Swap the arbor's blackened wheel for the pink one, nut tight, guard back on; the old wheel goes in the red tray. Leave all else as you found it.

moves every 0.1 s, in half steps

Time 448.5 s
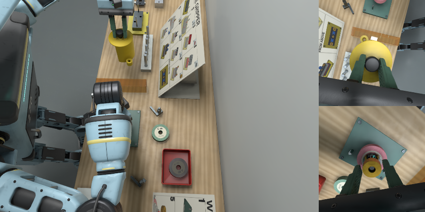C566 R467674313500600500425500567044e468627236 L466634382500594466400500501027e421620450

R500500500499392502500
R500500500499398502500
R500500500500438500500
R500500500500480500500
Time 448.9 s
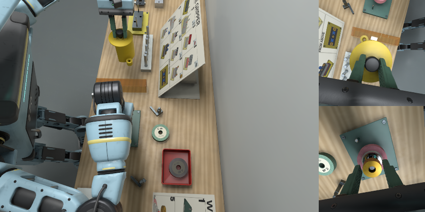C566 R467674313500600500401500514044e468628237 L466634382500594466400500501027e421620450

hold
hold
R500500500500546500460
R500500500501592498460e499494497
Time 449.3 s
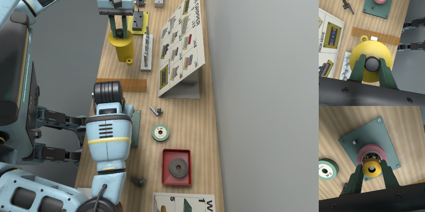C566 R467674313500600500407500537036e468628237 L466634382500594466400500501027e421620450

R500500500501608498464
R500500500500608500500
R500500500498608499500
R500500500499608497500
